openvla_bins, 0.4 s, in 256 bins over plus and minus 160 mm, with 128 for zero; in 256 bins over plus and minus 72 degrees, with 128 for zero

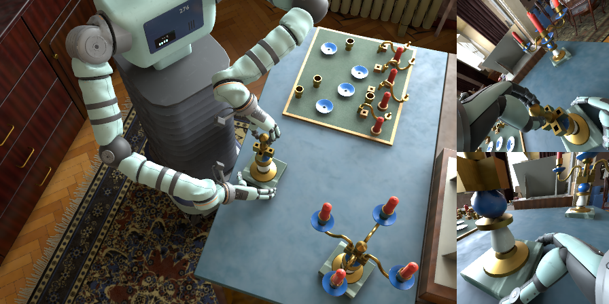R 90 97 1374, 40 -29 87, 88 39 -27, 81, tips 21 -24 96, 19 97 99, 7 97 102. L 97 -39 1216, 6 50 87, -93 -28 23, 21, tips 13 -23 104, 20 -56 106, 5 -57 106. Base. Camera 1258, -6 -50 -87

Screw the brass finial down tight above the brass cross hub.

128 128 128 128 128 128 255 128 128 128 128 128 128 128 128 128 128 127 128 133 167 196 20 128 128 128 128 129 128 128 128 128 128 128 128
